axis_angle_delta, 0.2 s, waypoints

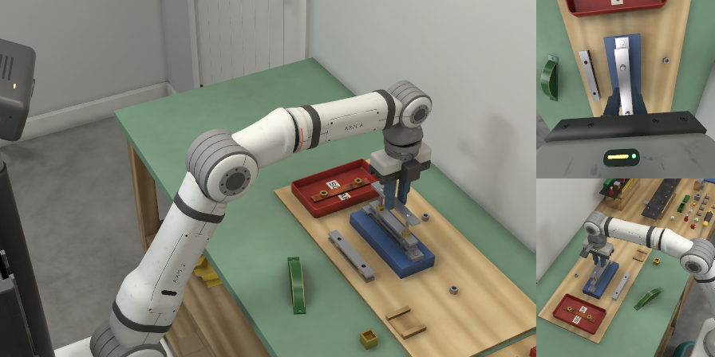R 635 17 127, 0 0 -100, 100 1 0, 19. Base. Camera -149 -980 1154, 36 70 -62, 89 -46 -1

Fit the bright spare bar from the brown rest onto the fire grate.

position: 0.0 0.0 -1.5; gripper: 0.0
base: 0.0 0.0 0.0
